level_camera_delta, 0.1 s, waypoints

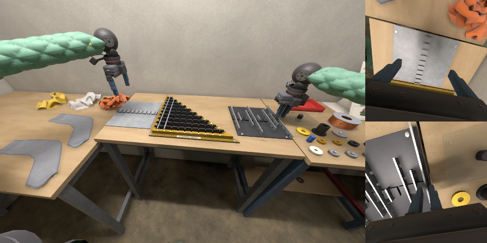R 508 372 513, 0 100 0, 99 0 -11, 15. L -319 266 608, 0 100 0, 10 0 99, 110. Base. Head 6 39. Camera 414, 0 63 78, 100 0 0

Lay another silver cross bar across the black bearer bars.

R500507499500501500500 L500500500500500501500 B500500500 E495499
